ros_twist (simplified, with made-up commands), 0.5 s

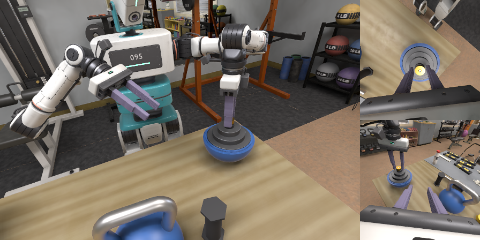R 451 -2 236, 52 63 -58, 77 -64 0, 50. L 470 252 148, 0 0 -100, -79 62 1, 43. Base. Camera 934 -21 506, -81 18 -55, 27 96 -9

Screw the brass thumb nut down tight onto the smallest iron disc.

right_twist: {linear: {x: 0.000, y: 0.000, z: 0.000}, angular: {x: 0.00, y: 0.00, z: 0.00}}
right_gripper: {position: 0.050}
left_twist: {linear: {x: 0.000, y: 0.000, z: 0.000}, angular: {x: 0.00, y: -0.01, z: 2.03}}
left_gripper: {position: 0.043}
cmd_vel: {linear: {x: 0.000, y: 0.000}, angular: {z: 0.000}}
